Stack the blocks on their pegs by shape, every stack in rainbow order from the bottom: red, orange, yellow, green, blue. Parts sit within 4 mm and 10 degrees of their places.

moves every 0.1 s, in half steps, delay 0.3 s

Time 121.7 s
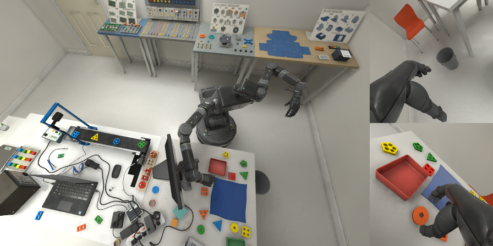C562 R528774280500600500599500487065t515507624i524586625m506586625r490540566l479539559e490726355 L717771422500600500522500598096t515512623i521394624m504394625r487393622l472396602e691734513

R499528502497500501500
R497536501
R497536501
R499530502
R499520502
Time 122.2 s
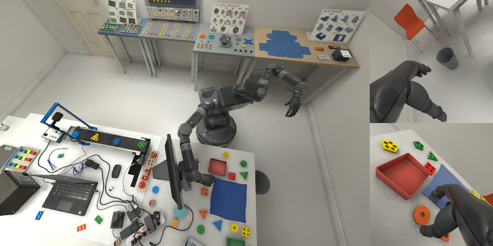C562 R528779280500600500599500487065t515507624i524586625m506586625r490540566l479539559e489728355 L717771422500600500522500598096t515512623i521394624m504394625r487393622l472396602e691734513

R499512502
R499506502
hold
hold
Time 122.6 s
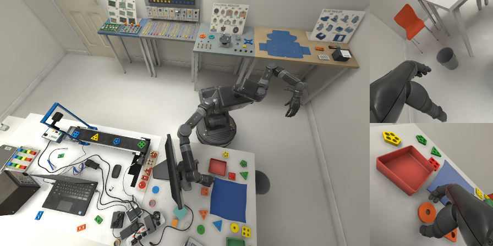C562 R528785280500600499599500487065t515507624i524586625m506586625r490540566l479539559e489730355 L717771422500600500522500598096t515512623i521394624m504394625r487393622l472396602e691734513

Rt500506500i500495500m500494500
R499498502503500499500t500512500i500489500m500489500
Rt500512500i500488500m500488500
Rt500502500i500497500m500497500
Rt500504499i499500499m500499499
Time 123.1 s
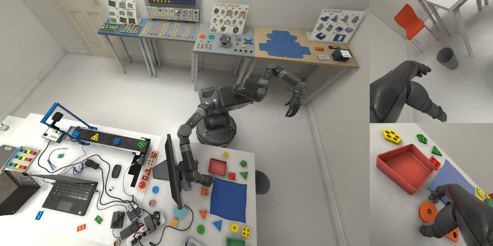C562 R528785280500600500599500487054t515512624i524581626m506581625r490540566l479539559e489731355 L717771422500600500522500598096t515512623i521394624m504394625r487393622l472396602e691734513

Rt501511498i499497499m500497498r500500497l501500497
Rt501516497i499494499m500494498
Rt501514498r500500497
Rt501515498i499491499m500491499r500500497l501500497
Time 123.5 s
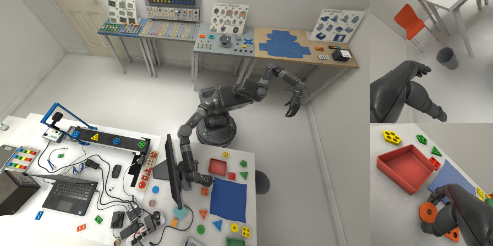C562 R528785280500600501599500487047t515516624i524578625m506578625r490540565l479539559e490731355 L717771422500600500522500598096t515512623i521394624m504394625r487393622l472396602e691734513

hold
Rr500500497l500500498
Rr500501497l500500498
R500494500
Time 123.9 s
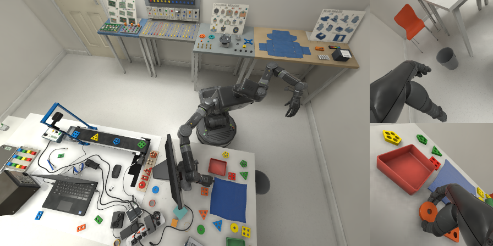C562 R528785280500600501599500487045t515517624i523577625m506577625r490540561l479539555e489731355 L717771422500600500522500598096t515512623i521394624m504394625r487393622l472396602e691734513

R500482500r500501498l500501498
R501468503497502501500
R506452513497510501500
R509444523500522500500t500516497i500493499r499501499l500501499e466482532
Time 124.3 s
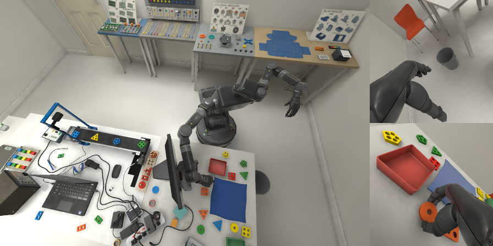C562 R528784280500600501599500487045t515516624i523577625m506577625r490541558l479539553e490730354 L717771422500600500522500598096t515512623i521394624m504394625r487393622l472396602e691734513

R511446528500532500500
R512456526500536500500
R510460523500536500500r500502499l500501499
R510462523501536498500
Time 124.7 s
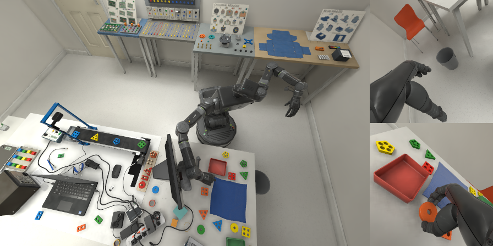C562 R529774284500600500596500472045t515517624i524577625m506577625r490542557l478541551e483726361 L717771422500600500522500598096t515512623i521394624m504394625r487393622l472396602e691734513

R512462526501536498500
R512462526500536500500
R512462526500534500500
R512464526500532500500
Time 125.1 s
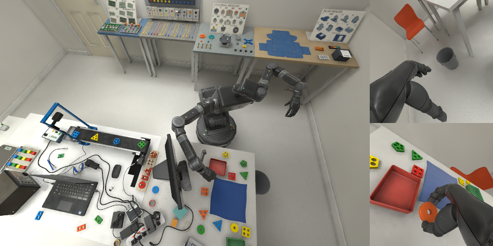C562 R532766289500600500585500447045t514517624i524577625m506577625r490543556l478542550e477722368 L717771422500600500522500598096t515512623i521394624m504394625r487393622l472396602e691734513

R510468523500524500500
R508474518500516500500
R505484510500508500500
R502494505
